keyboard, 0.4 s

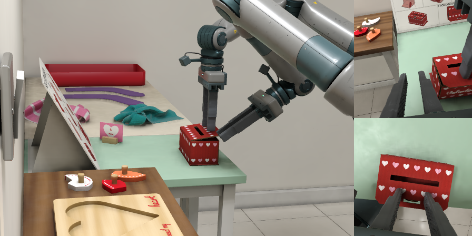R 110 439 1703, 1 100 0, -19 0 98, 45. L 144 432 1574, -80 59 -14, -18 -1 98, 24. Base. Camera 538, 1 24 97, 100 -3 0

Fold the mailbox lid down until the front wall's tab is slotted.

R> d1 f11 L> d1
